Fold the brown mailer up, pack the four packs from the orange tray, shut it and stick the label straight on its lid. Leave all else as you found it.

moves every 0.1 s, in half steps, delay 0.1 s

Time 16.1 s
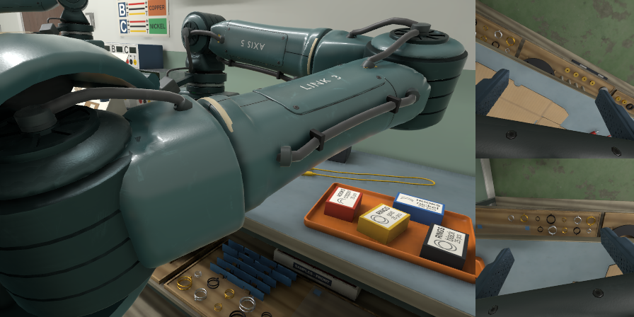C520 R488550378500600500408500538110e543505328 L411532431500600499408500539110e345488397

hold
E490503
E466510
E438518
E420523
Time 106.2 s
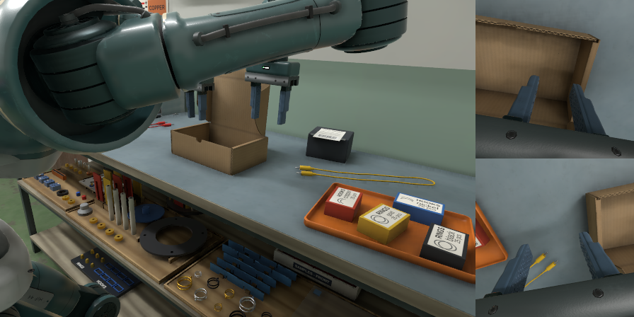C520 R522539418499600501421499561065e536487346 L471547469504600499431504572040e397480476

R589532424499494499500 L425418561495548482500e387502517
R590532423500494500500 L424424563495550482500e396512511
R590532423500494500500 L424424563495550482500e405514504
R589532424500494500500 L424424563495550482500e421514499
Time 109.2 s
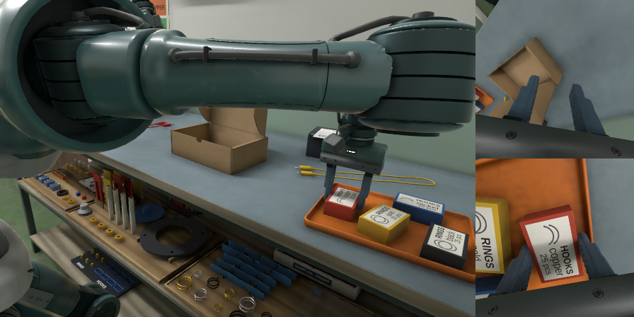C520 R557572386500600500414500552054e538504315 L438511496526594478502522598040e358482479

R500492500500500500490
R497446503500500500490e499482499
R489400509e497468497
R458398529500502500500e500464514
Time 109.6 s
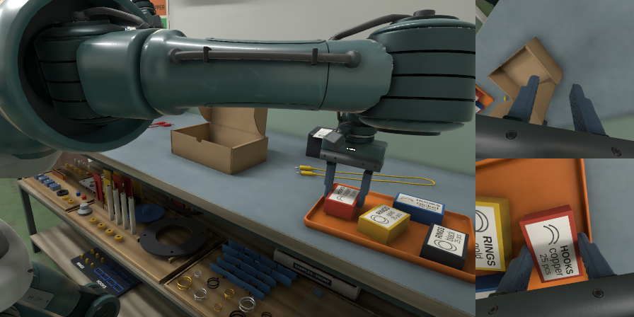C520 R557568387500600500414500552054e537503315 L438511496526594478502522598040e358482479

R425428550499504501500
R403458565497506500500
R394476571500506500500
R390484572500506500500
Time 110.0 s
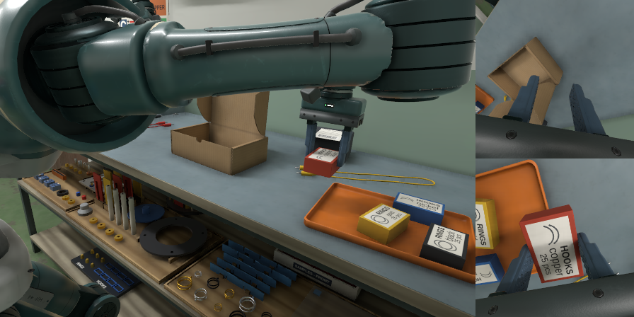C520 R544552396500600500416500554054e538496321 L438511496526594478502522598040e358482479

R390488572500506500500e501476583
R390488575500506500500e495474592
R390486575501506501500e488474596
R393488578501506501500e480476602
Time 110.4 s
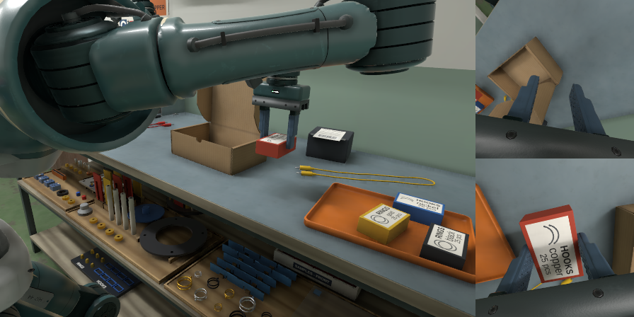C520 R521549411501600499418501558054e538492338 L438511496526594479502522598040e358482479

R399490583501506501500e472482608
R406494593501506501500e460486614
R413498600e451492616
R419500602500502500500e441498615
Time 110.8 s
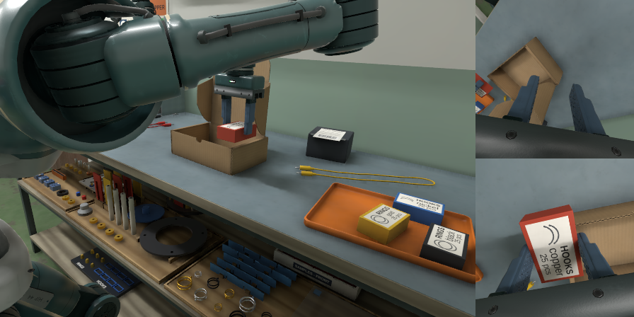C520 R500547428500600500421500561054e532487361 L438511496526594479502522598040e358482479

R421502607500502500500e431502611
R425506608e423510604
R433512605503502500500e419514594
R463528589e434524570
